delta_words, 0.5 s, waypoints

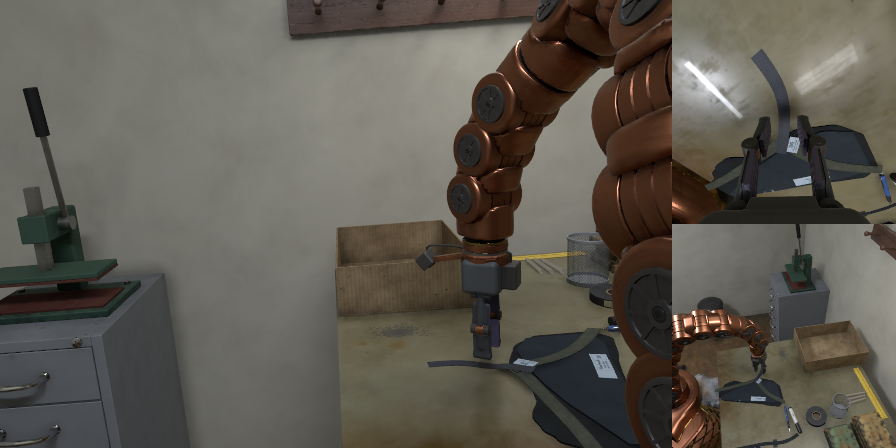R 198 356 757, 0 100 0, 52 0 86, 34. Camera 1134, -2 21 98, 100 8 0

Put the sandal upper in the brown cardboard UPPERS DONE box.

R right 1 down 29 away 1 cw 2
